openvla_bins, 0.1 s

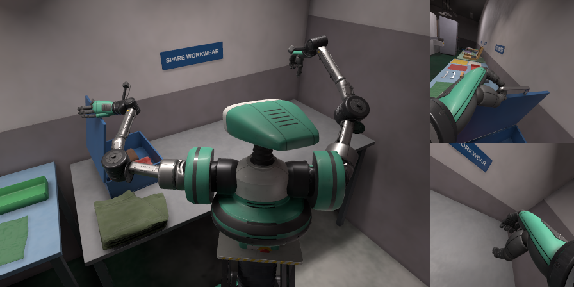R 387 -356 1366, 2 67 74, -21 -72 66, 52, tips 15 13 124, 21 80 125, 4 81 125, -13 81 122, -27 83 109. L -567 -167 1338, -60 6 79, 80 1 61, 25, tips 17 -49 120, 21 -58 126, 4 -120 123, -14 -118 118, -31 -110 98. Base. Camera 1003, -4 -84 -55

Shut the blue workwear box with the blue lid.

128 128 128 128 128 128 139 128 128 128 128 128 128 128 128 128 128 128 128 128 128 128 132 128 130 127 128 131 74 130 131 130 128 128 128 128 128 128 128 128 128 128 128 128 128 128 128
